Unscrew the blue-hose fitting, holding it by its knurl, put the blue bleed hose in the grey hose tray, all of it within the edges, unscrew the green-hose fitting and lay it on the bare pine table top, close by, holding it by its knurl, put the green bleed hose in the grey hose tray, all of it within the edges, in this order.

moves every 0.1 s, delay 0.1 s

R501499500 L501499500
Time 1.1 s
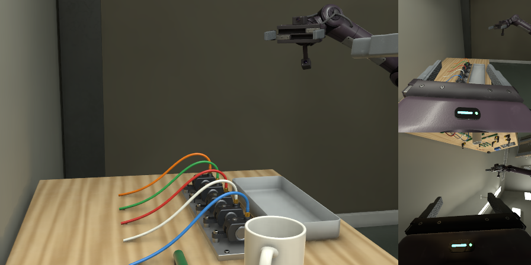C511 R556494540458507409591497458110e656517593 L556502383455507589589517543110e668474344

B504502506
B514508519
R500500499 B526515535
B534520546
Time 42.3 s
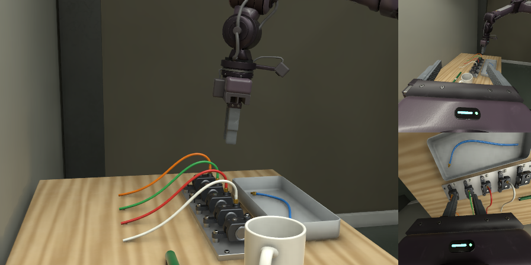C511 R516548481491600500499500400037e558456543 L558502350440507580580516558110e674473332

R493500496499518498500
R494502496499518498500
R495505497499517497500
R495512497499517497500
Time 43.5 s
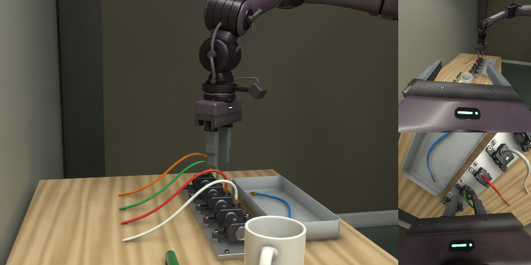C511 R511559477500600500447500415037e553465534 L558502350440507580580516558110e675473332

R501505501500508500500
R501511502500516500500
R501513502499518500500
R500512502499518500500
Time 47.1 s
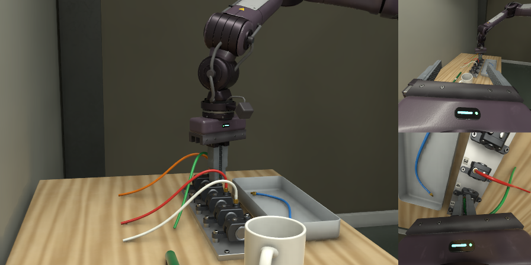C511 R511568478501600500425500434007e552463530 L558502350440507580580516558110e674473332

R502500501499505500500
R502500501499522500500
R500500502500539500500
R500499502500550500500
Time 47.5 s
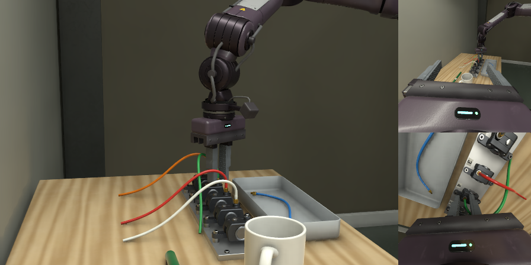C511 R511568477500600500423500436029e552464531 L558502350440507580580516558110e674473332

R500499501500554500500
R500499501500554500500
R501499502500554500500e500509501
R501500502500554499460
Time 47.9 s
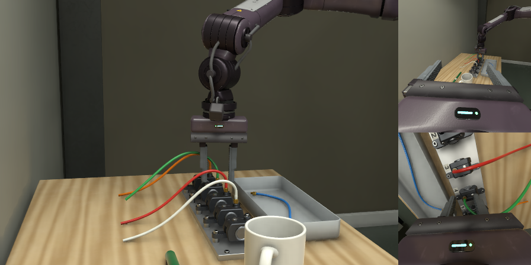C511 R511568477500600500401500511044e552470533 L558502350440507580580516558110e674473332

R501499501500554499460
R501499501500551500460e499502498
R501500501500535500500
R501500501500515500469
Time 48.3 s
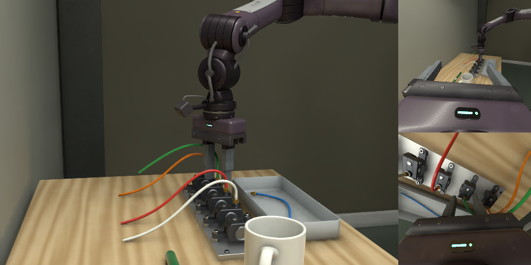C511 R511568478500600500440500580031e552473534 L558502350440507580580516558110e675474332

R501500501500494500500
R501499501500478500500e499493496
R501499501499462500500
R501499501500451500500
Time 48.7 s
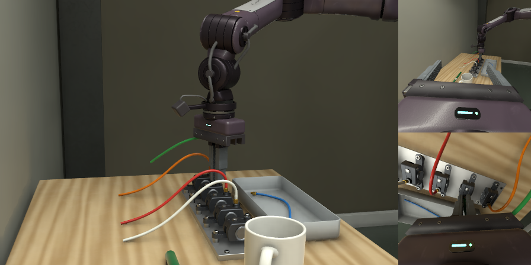C511 R511568478500600500438500578007e552471534 L558502350440507580580516558110e674474332

R501499501500446501500
R501498501499446501500
R501498501500446500500
R501498501500446500500
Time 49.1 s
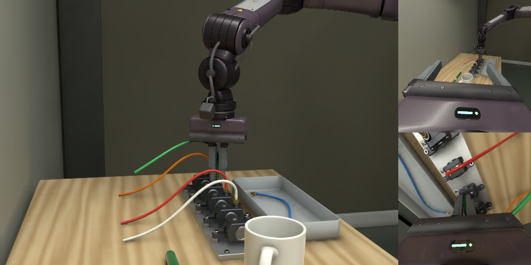C511 R511568478500600500401500511007e552468533 L558502350440507580580516558110e675474332

R501498501500446500500e500487493
R501498501500449500500
R501498501499469500500
R502498501499490500500
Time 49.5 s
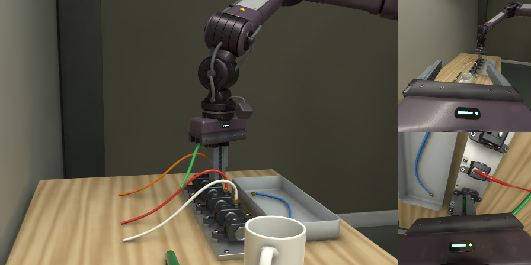C511 R511568478500600500424500435007e552463530 L558502350440507580580516558110e675473332

hold
R502498501500500500500
hold
hold
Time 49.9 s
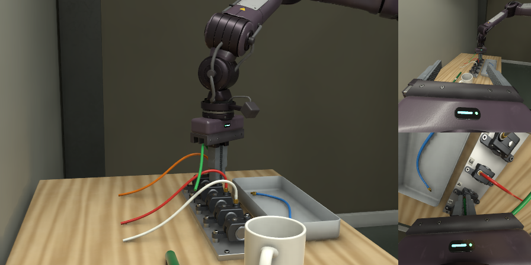C511 R511568478500600500431500428007e552462530 L558502350440507580580516558110e675473332

hold
hold
R502498501500497500538e499505500
R502499501500495500500e499507501
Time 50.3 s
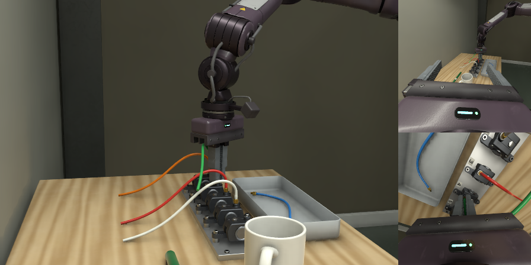C511 R511568478500600500431500428007e552462530 L558502350440507580580516558110e675473332

R502499501500507500500e499510502
R502499501500523500500
R501499501500538500500
R500500502500549500500e499509500
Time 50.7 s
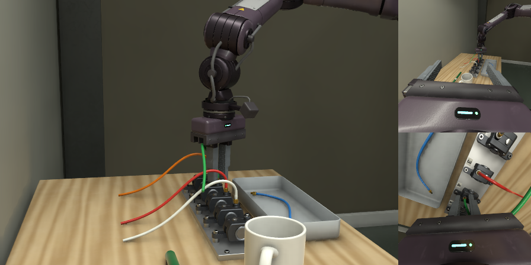C511 R511568477500600500423500437026e552466532 L558502350440507580580516558110e675473332

R500500502500554500500
R500500501500554500500e499510500
R501500501500554499500
R501499502500554499460
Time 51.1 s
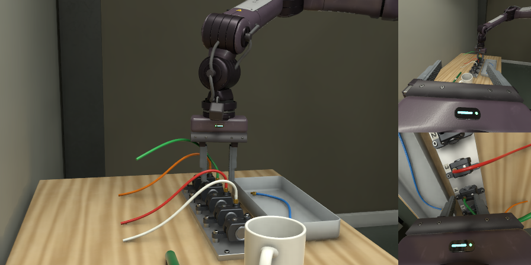C511 R511568477500600500401500511045e552470533 L558502350440507580580516558110e674473332

R501500502500554500460e500506499
R501500501500551500460e499499498
R501499501500535500500
R501499500500515500500
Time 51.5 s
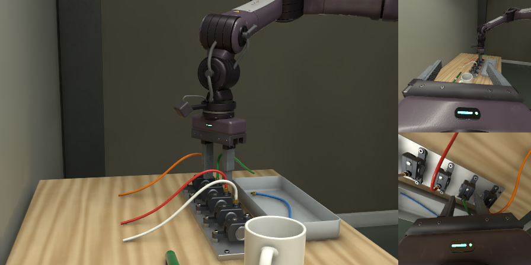C511 R511568478500600500440500580045e552472534 L558502350440507580580516558110e674473332

R501500501500495500464
R501500502500478500500
R501499501499462500500e499492495
R501499501499451500500
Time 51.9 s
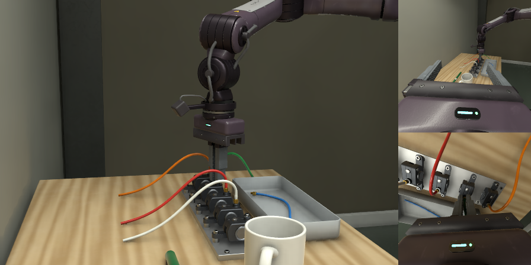C511 R511568478500600500438500578007e552472534 L558502350440507580580516558110e674473332

R501499501500446501500
R501499501500446501500
R501499501500446500500
R501499501500446500500
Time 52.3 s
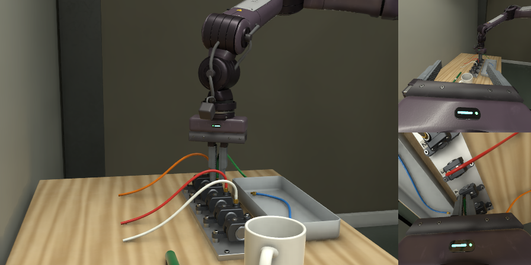C511 R511568478500600500401500511007e552468532 L558502350440507580580516558110e674473332

R501499501499446500500
R501499501499449500538e500488492
R501499501500465500500
R501500501500484501500e499502497
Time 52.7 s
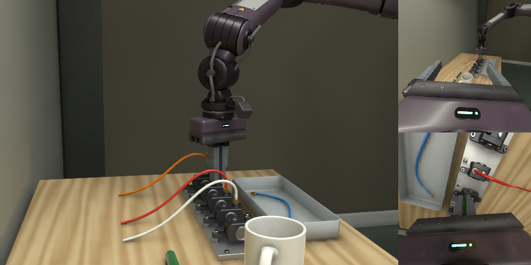C511 R511568478501600500424500435007e552463530 L558502350440507580580516558110e674473332

R501500501500505500500
R501499503500523500500
R501499502500538500500
R501500501500549500500
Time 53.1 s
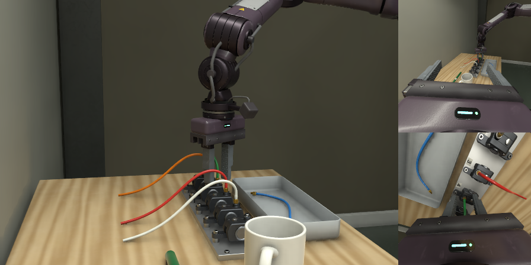C511 R511568477500600500423500437044e552465531 L558502350440507580580516558110e674473332

R501500501500554500500e499510500
R501499501500554500500
R500499501500554500500
R501500502500555500460
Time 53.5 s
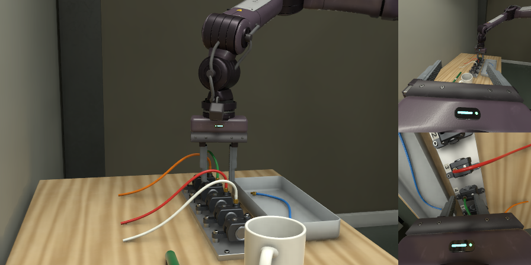C511 R511568477500600500401500511045e552469533 L558502350440507580580516558110e674473332

R501500502500554500460e500508499
R501500501500551500460e499500497
R501499501500535500500
R501499500500515500500
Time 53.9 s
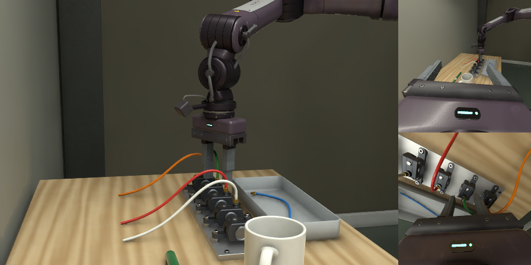C511 R511568478500600500440500580045e552472534 L558502350440507580580516558110e674473332

R501499501499495500470
R501500502499477500500
R501500501500462500500e499490494
R501500501500451500500
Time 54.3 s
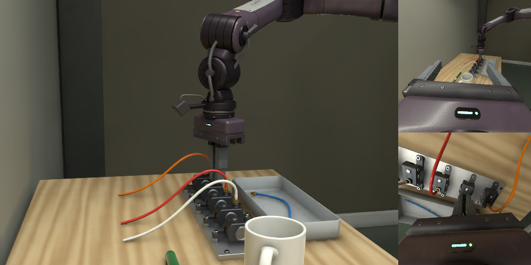C511 R511568478500600499438501578007e552472534 L558502350440507580580516558110e675473332

R501500501500446500500
R501500501500446500500
R501500501500446500500
R501500501500446501500
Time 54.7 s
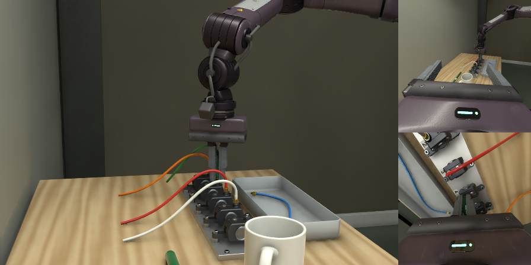C511 R511568478501600500401501511007e552467532 L558502350440507580580516558110e675474332

R501500501500446501500
R501500501500449500537
R501500501500465500500
R501500501499485500500
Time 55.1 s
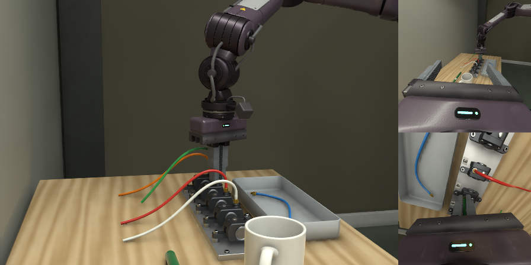C511 R511568478500600500424500435007e552463530 L558502350440507580580516558110e675474332

R501500502499505500500
R501499502500522500500
R501499501500538500500
R500499501500550500500
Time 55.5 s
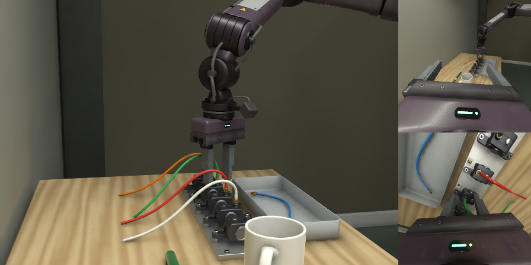C511 R511568478500600500423500436044e552464531 L558502350440507580580516558110e675474332

R500500502500554500500
R501500502500554500500e499509501
R501499502500554499500
R501499501500554500460
